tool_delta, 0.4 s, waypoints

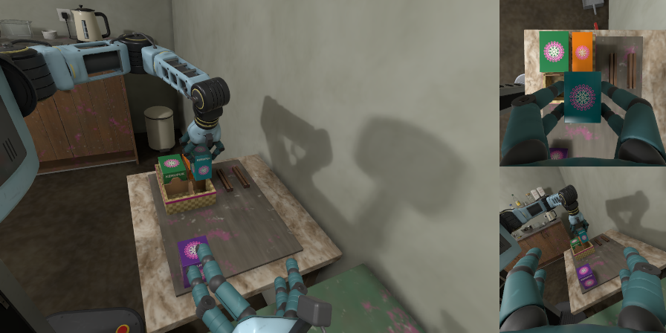R 27 306 195, -22 16 96, 92 36 15, 112, tips 19 -66 131, 19 66 131, -19 66 131, -19 -66 131. L -102 409 634, -16 93 34, 91 0 42, 43, tips 19 29 130, 19 -30 131, -19 -30 131, -19 30 131. Base. Camera 1360, 6 57 82, 99 -10 0

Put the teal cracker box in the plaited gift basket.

R500500500500500500500 L484500543500500500485t500487497i500522494m500522494r500478494 B500500500
